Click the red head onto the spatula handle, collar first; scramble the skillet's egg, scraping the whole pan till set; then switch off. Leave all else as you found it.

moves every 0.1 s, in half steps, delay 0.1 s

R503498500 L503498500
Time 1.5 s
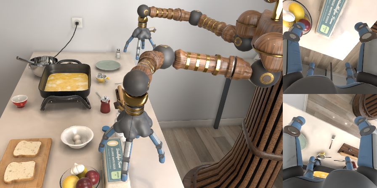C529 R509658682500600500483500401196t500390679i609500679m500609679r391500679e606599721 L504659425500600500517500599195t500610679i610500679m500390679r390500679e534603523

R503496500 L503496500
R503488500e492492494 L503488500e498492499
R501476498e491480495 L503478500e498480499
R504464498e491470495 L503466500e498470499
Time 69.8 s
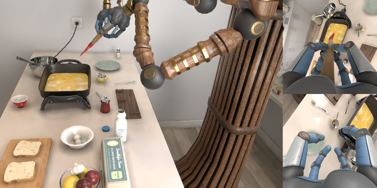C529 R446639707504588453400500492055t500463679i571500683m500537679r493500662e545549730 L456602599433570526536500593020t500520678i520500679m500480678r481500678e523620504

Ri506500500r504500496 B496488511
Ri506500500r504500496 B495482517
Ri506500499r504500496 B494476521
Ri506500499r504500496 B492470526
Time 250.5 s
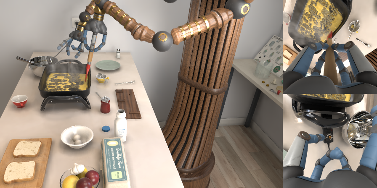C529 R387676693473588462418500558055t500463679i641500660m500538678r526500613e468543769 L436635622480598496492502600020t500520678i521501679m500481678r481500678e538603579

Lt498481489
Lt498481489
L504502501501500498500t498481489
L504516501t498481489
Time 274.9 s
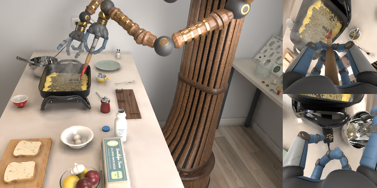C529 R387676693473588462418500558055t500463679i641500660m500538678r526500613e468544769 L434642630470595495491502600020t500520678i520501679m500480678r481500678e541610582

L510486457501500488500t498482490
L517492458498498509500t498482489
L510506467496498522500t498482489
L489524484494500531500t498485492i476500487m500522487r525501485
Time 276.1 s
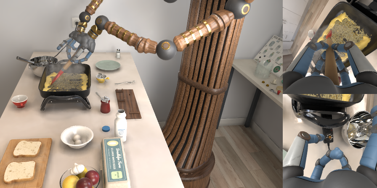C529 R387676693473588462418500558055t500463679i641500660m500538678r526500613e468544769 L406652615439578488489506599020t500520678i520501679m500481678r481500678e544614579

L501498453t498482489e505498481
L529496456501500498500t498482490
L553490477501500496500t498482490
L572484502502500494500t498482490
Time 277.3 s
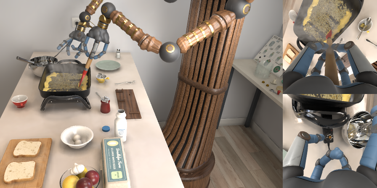C529 R387676693473588462418500558055t500463679i641500660m500538678r526500613e468544769 L438642611470595495491502600020t500520678i520501679m500481678r481500678e547614570

L512486459504500488500t498482489
L517490458500500507500t498482489
L516494469497498513500t498482489
L510494487t498486492i476500486m500522487r524501485
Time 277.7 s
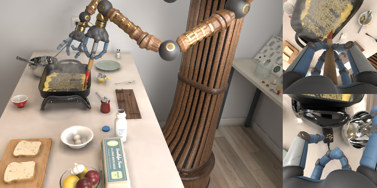C529 R387676693473588462418500558055t500463679i641500660m500538678r526500613e468543769 L440640602474597496491501600020t500520678i521501679m500480678r481500678e546611567

Lt498488494i480500489m500519489r521501488
Lt498486492i477500487m500521487r524500485
Lt498484491i474499485m500524486r527500483
Lt498482489i472499482m499526483r529500480
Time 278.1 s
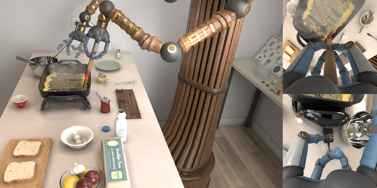C529 R387676693473588462418500558055t500463679i641500660m500538678r526500613e468544769 L440639602473596496490502600021t500521678i521501679m501481678r481500678e548612566

Lt498482489i471499482m499527483
L504498498t498482489
Lt498482490r528500482
Lt498482490
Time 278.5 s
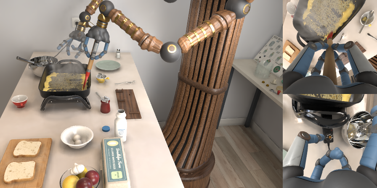C529 R388676693473588462418500558055t500463679i641500660m500538678r526500613e468543769 L440639601473596496490502599020t500520678i521501679m501481678r481500677e548612566

Lt498482490
Lt498482489
Lt498482489
L506496499t498482489
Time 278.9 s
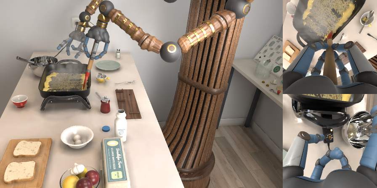C529 R387676693473588462418500558055t500463679i641500660m500538678r526500613e468544769 L440639602473596496490502599020t500520678i521501679m501481678r481500677e548612566

L506498499499500502500t498482490e498494496
L496512499496500515500t498482490
L482526497494498531500t498482490
L469534494493498535500t498482489
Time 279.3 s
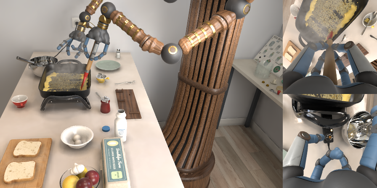C529 R387676693473588462418500558055t500463679i641500660m500538678r526500613e468544769 L438642601466594494490503599020t500520678i521501679m501481678r481500677e549613565

L459534491494500534500t498482489
L446522489495500529500t498482490
L435504486496500522500t498482490e490492507
L429488471497500518500t498482490e478472503
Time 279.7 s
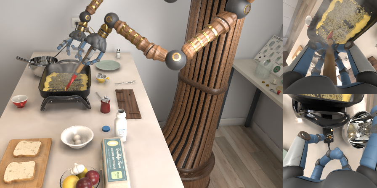C529 R388676693473588462418500558055t500463679i641500660m500538678r526500613e468544769 L427647599446583490488504599020t500520678i521501679m501481678r481500677e555622565

L427478451498500516500t498482490e476466499
L434490442499500514500t498482490e481472498
L447512441499500512500t498482490e486482502
L470528460498500509500t498482489e494496505
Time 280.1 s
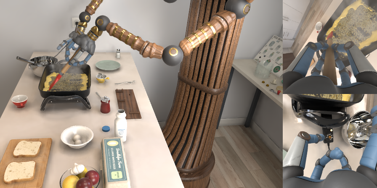C529 R387676693473588462418500558055t500463679i641500660m500538678r526500613e468544769 L410646589438578488487505599020t500520678i521501679m501481678r481500677e551616564

L494536485t498482489
L513524503t498482489
L528504506501500498500t498482490
L550492508501500496500t498482490
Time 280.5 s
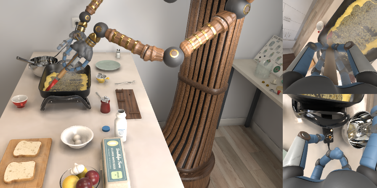C529 R387676693473588462418500558055t500463679i641500660m500538678r526500613e468544769 L409652586436576488487505599020t500520678i521501679m500481678r481500678e552618565

L573486510502500491500t498482489r528501482
L585482515503500487500t498482489e523516483
L586480516502500484500t498482489e515506484
L576466516503500480500t498482490e497488488
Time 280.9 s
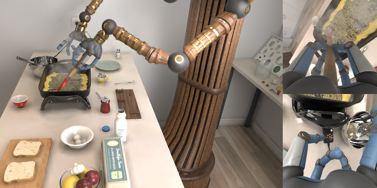C529 R388676693473588462418500558055t500463679i641500660m500538678r526500613e468544769 L425649588442580489488504599020t500520678i521501679m500481678r481500678e559623561

L564450512505500474500t498482490
L556436493507500468500t498482490
L551430476508500463500t498482489i471499481
L541452463506500466500t498482489
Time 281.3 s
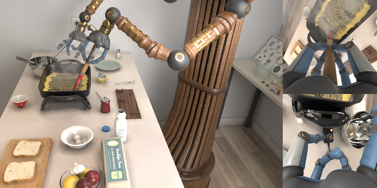C529 R387676693473588462418500558055t500463679i641500660m500538678r526500613e468544769 L439639589459591493489503599020t500520678i521501679m500481678r481500678e557619558

L529486459504500475500t498482489
L516512472503500487500t498482490e492482494
L509524489t498482490
L503520500498500503500t498482490r527500483
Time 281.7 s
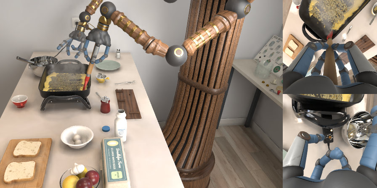C529 R387676693473588462418500558055t500463679i641500660m500538678r526500613e468544769 L444638582472596495489502599020t500520678i521501679m500481678r481500678e554612555

L499510502497500510500t498482490
L491510498497500518500t498482490
L484522495495500526500t498482489r528500482
L472530494494500531500t498482489
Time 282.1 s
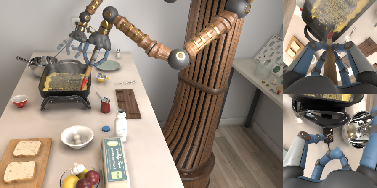C529 R387676693473588462418500558055t500463679i641500660m500538678r526500613e468544769 L441642582463593493489503599020t500520678i521501679m500481678r481500678e557617555

L462530491495500529500t498482490
L453518489496500525500t498482490r527500483
L445500490495500519500t498482490e489492504
L436484488497500518500t498482490e474474505
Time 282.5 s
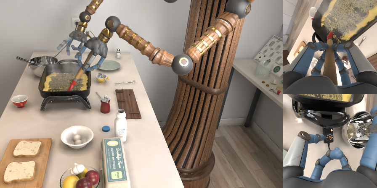C529 R388676693473588462418500558055t500463679i641500660m500538678r526500613e468544769 L431647579446584490488504599020t500520678i521501679m500481678r481500678e563624556

L431476485498500516500t498482490m500527483e467468510
L437490487497500513500t498482490e468472516
L447510490498500509500t498482489i471500481
L469512494500500507500t498482490
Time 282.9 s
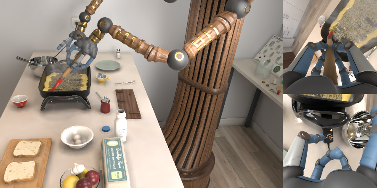C529 R387676693473588462418500558055t500463679i641500660m500538678r526500613e468544769 L415646577439578488487505599020t500520678i521501679m500481678r481500678e557618558

L491504498t498482490
Lt498482489
Lt498482489
Lt498482489
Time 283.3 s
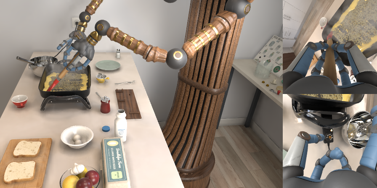C529 R387676693473588462418500558055t500463679i641500660m500538678r526500613e468544769 L412647576437577488487505599020t500520678i521501679m500481678r481500678e556618559

Lt498482489
Lt498482490
L502496501t498482490
Lt498482489
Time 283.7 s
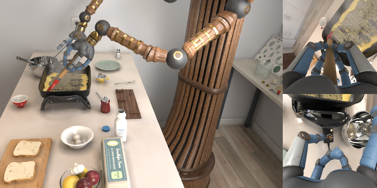C529 R387676693473588462418500558055t500463679i641500660m500538678r526500613e468544769 L412647576437577488487505599020t500520678i521501679m500481678r481500678e556618559

L504496501t498482489
Lt498482489
Lt498482489
L504504501t498482489
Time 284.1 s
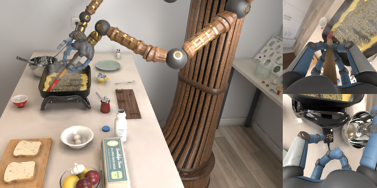C529 R387676693473588462418500558055t500463679i641500660m500538678r526500613e468544769 L412647576437577488487505599020t500520678i521501679m500481678r481500678e555618559

L504522501500502500500t498482489
L510530500498504499500t498482489r527501483
L520518500t498482489
L533502503500500497500t498482490
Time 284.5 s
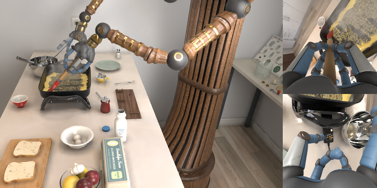C529 R388676693473588462418500558055t500463679i641500660m500538678r526500613e468544769 L414651577437577489489505599020t500520678i520501679m500480678r481500678e557620560

L551490509502500494500t498482490e514510488
L567484514502500491500t498482490e517510485
L576480513503500487500t498482490e517508488
L573474513502500484500t498482490e506498489
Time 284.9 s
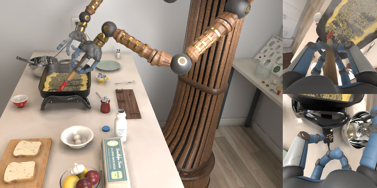C529 R387676693473588462418500558055t500463679i641500660m500538678r526500613e468544769 L425650579441580490489505599020t500520678i520501679m500481678r481500678e562624557

L563460513503500480500t498482490
L551446519504500475500t498482490
L540436533505500471500t498482490
L527440546507500465500t498482489
